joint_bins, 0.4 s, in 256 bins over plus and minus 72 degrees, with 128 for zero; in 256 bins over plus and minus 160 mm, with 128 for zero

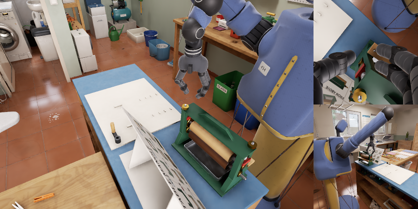R joints 133 25 -109 129 -66 38 52, 499 -42 1119, -13 -5 -99, -78 62 7, 32, tips 0 -28 176, 15 26 178, -15 27 178. Torso joints 643. Base. Camera 831 579 1595, -21 -75 -62, -96 27 0

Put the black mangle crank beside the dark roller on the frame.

129 125 117 110 125 129 79 54 128 128 128 128 128 128 128 128 128 127 128 128 128
